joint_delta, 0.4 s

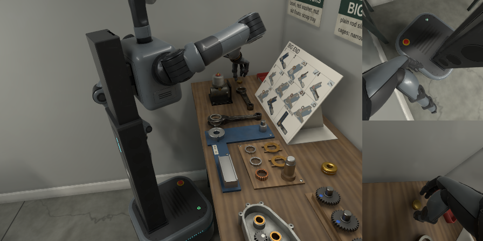R joints 104 36 -104 86 -105 44 -114, 585 62 908, 0 0 -100, 95 30 0, 48, tips 17 15 123, 27 80 124, 6 80 124, -13 42 60. L joints -49 17 -18 88 29 -51 -26, -62 238 469, -75 -5 -66, -62 42 67, 96, tips 17 13 122, 29 -106 123, 6 -107 125, -18 -107 121. Torso joints 620. Base. Camera -265 -980 1501, 34 77 -54, 88 -46 -12

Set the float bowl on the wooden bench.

R593570523625522620624519t499489500i501509500m500509500r500499506 B500500500
